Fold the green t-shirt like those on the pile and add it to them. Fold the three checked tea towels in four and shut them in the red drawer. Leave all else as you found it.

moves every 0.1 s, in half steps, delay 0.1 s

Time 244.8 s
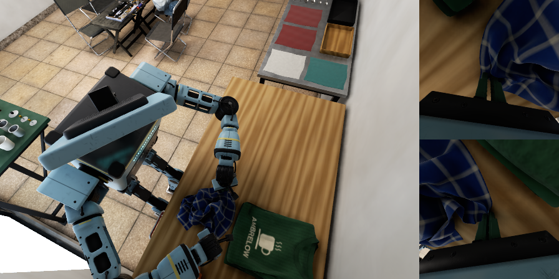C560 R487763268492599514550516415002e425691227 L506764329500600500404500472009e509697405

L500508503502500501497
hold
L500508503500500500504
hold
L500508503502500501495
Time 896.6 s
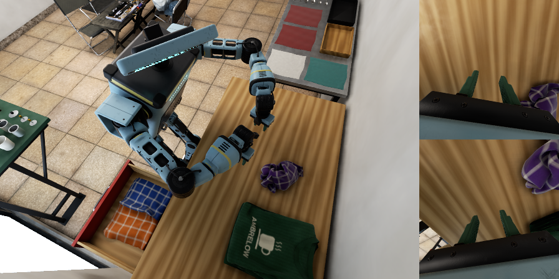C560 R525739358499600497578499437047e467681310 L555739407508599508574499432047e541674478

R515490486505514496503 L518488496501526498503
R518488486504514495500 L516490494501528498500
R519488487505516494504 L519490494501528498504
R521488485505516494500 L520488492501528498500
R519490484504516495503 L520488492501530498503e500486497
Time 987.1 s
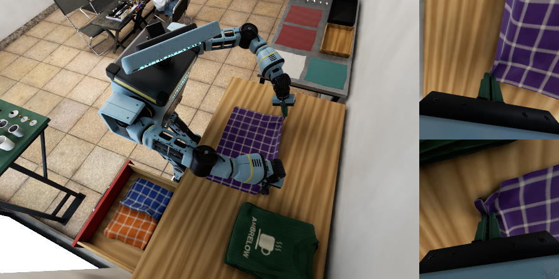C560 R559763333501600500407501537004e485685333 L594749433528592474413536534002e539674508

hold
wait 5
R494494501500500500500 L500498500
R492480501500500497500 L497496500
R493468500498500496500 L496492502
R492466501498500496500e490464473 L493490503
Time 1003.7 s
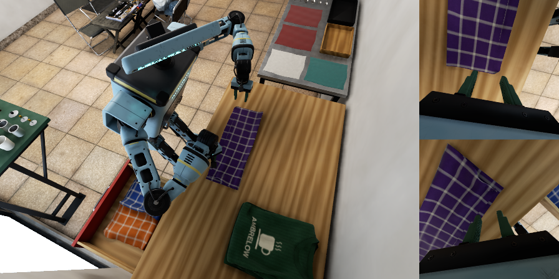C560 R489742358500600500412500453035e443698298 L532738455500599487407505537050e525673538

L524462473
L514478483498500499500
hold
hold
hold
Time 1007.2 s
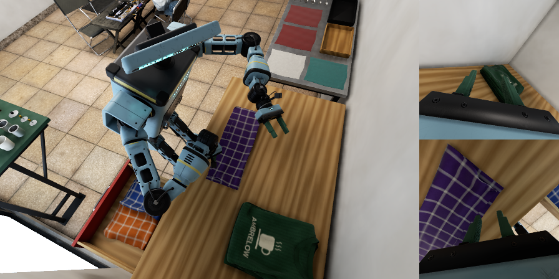C560 R489742358500600500412500453035e443698298 L568697366544526414416477451055e541675492

L527586527541466525500e500504463
L513580534539470531500e499500467
L502570538535472533500e499498474
L490566542533476536500e499500477
L481556540530480537500
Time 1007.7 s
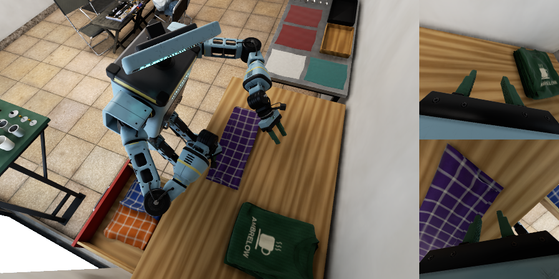C560 R489742358500600500412500453035e443699298 L572719375553566446441482421055e541677483

L474550540529482535500
L465544539527484534500
L460536538528488533500
L459528537527492532500
L458520531523494529500
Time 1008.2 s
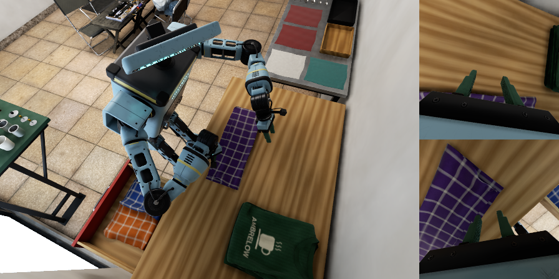C560 R489742358500600500412500453035e443699298 L564731387533591474459489410055e541676478

L457516528522496528500
L460512525518496526500
L462508522518498523500e498496489
L466504520516500519500e498494489
L471502516513500517500e499496492
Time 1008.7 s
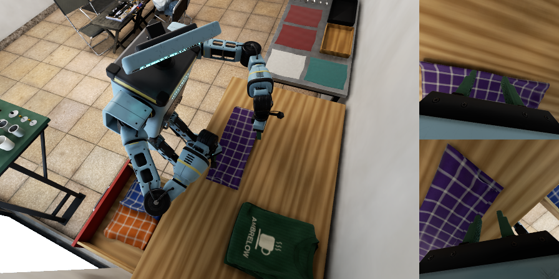C560 R489742358500600500412500453035e443699298 L553735394510599493463497407055e541676475

L478502514509500514500
L483500510507500510500
L489498505505500506500
L495500504502500504500
L499500502
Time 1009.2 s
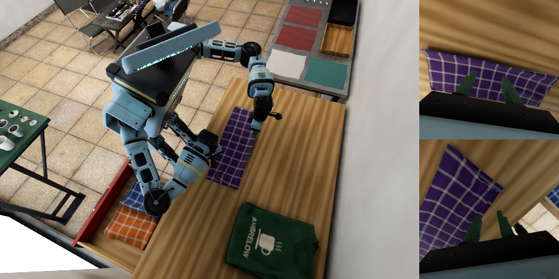C560 R489742358500600500412500453035e443699298 L548735397500600500463500407055e540676473

hold
hold
R503500520500492500503 L498508496
R507502542500484500505 L495516494500500500503
R510504554500478500500 L492524494
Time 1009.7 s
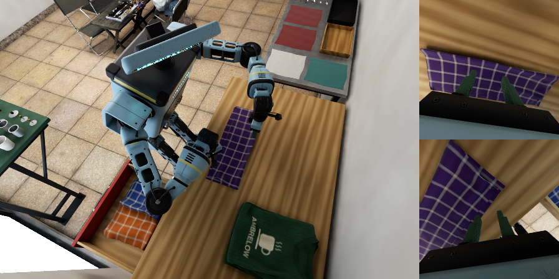C560 R490742361500600500414500449040e444699299 L547736396500600500463500407057e540676473

R513504561500474500504 L490526493
R515506568500472500500e563508543 L490528490
R516508573500470500503e566496545 L491530489
R518510574502468501500e563498550 L490534490
R520514571502468501500e557506554 L490532490500500500504
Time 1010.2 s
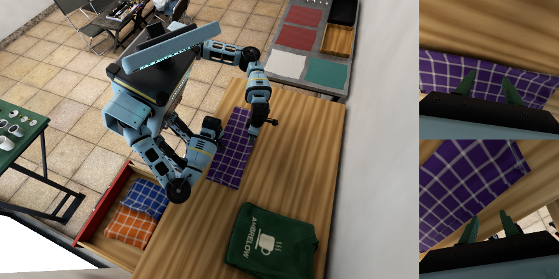C560 R494744379500600500430500428047e460701309 L544744394500600500463500407058e539681471

R522522568502470501500e551512556 L488534489
R526526566500470500504 L488532489
R526530560500472500500 L491528491
R526534556502474501500 L491526491
R525532548502478501500 L491524491
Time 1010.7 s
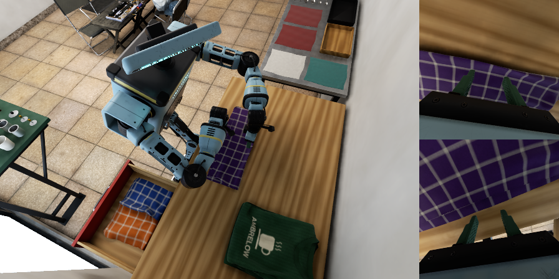C560 R501751398499600500454499411051e474704325 L542752391500600500463500407062e538686468

R520526534500482500500 L495520494500500500503
R512514521501490498500 L497510498
hold
hold
R500500497500500500500 L500500500500500500503
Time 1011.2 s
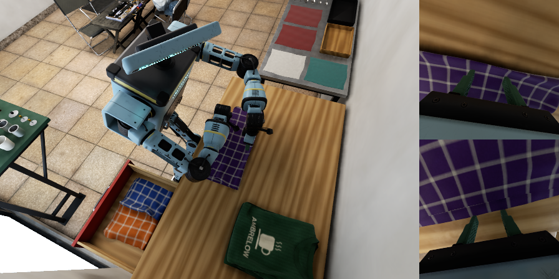C560 R504756404498600500463500407051e478706332 L540756390500600500463500407062e537688466

hold
hold
R500500500
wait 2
R500510500 L500510500e500498497
R500518497500498500500 L498522499
R501524496 L498528499500498500500
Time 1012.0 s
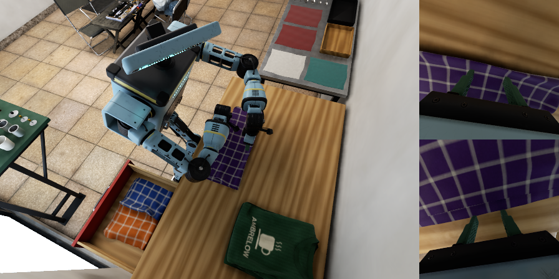C560 R504757404498600500464500407051e477707332 L540756390500600500463500407065e537688466

R502526494 L498530499
R499526494500498500500 L500528500500498500500
R501520496 L500522500
R501512498 L500514500501498498497
L500506500501500498509
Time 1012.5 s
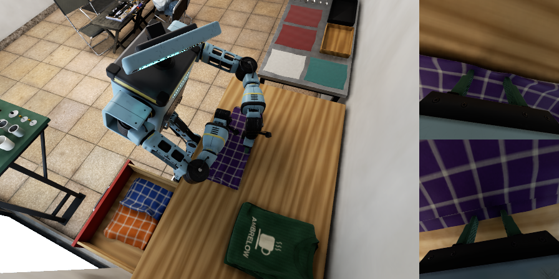C560 R504763403498600500465500406050e475709332 L540764390500600500464500407065e536692465

L499506502500500500500
hold
hold
hold
R498506499500500503496 L502504501502500501493
hold
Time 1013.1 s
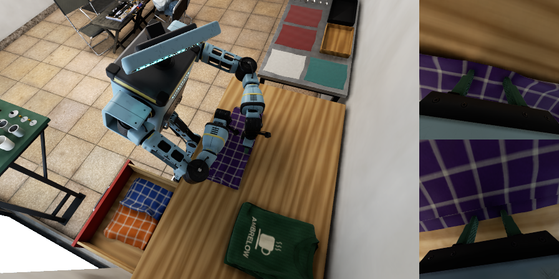C560 R504763403499600500465500406051e475709332 L540764390501600500465500406064e536692465

R498506499500500500500
hold
R500506500499500502495 L500504500500500500494
hold
hold
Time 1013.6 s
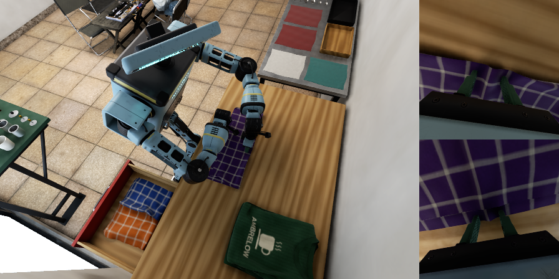C560 R504763403498600500465500406042e475709332 L540764390500600500465500406051e536692465

hold
R498506499500500500495 L502504501500500500494
hold
hold
hold
R500506500499500502496 L502504501500500500494
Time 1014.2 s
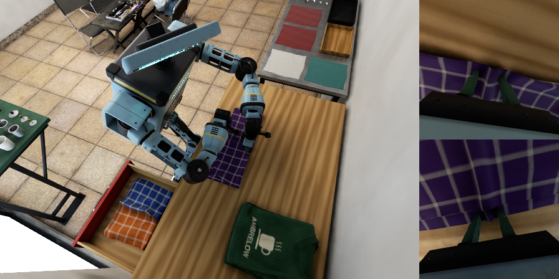C560 R504763403499600501465500406037e475709331 L540764390501600500465500406046e536692465

hold
hold
hold
R498506499502500501495 L500504500499500502494
hold
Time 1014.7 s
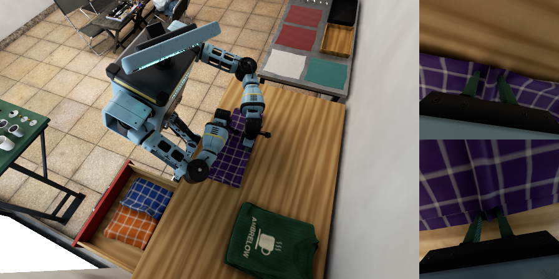C560 R504763403498600500465500406028e475709332 L540764390501600500464500407034e536692465

hold
hold
R498506499499500502495 L502504501502500501494
hold
L500504500
hold
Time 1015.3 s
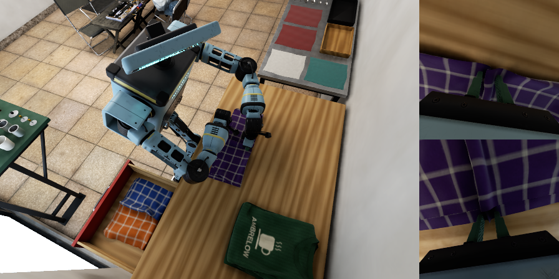C560 R504763403498600501465500406023e475709331 L540764390500600500464500407028e536692465

R500506500500500500495 L500504500500500500494
hold
hold
hold
R498506499499500502495 L502504501500498500494
hold
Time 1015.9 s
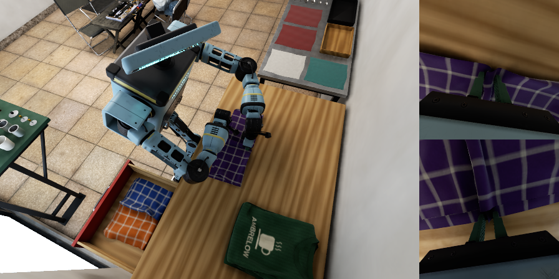C560 R504763403499600501465500406018e475709331 L540764390500600500464500407023e536692465

L502504501500500500500
hold
R498506499502500501496 L502504501500500500493
hold
R498506499499500502497
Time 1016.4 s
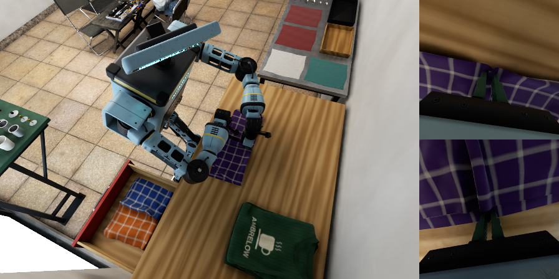C560 R504763402499600501465500406010e475709331 L540764390500600500465500406013e536692465

hold
R500506500500500500504
R500506500502500501497 L500504500500500500493
L500504500500500500493
R498506499499500502505 L500504503500500500497
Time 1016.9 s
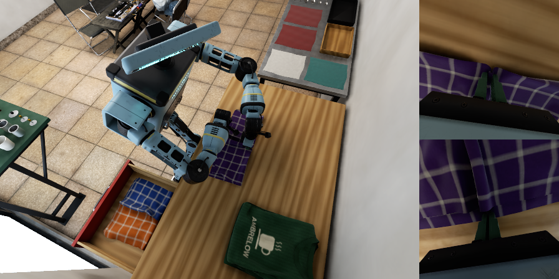C560 R504763403498600501465500406002e475709331 L540764390500600500465500406010e536692465

hold
R498506499500500500497
hold
hold
L502504501
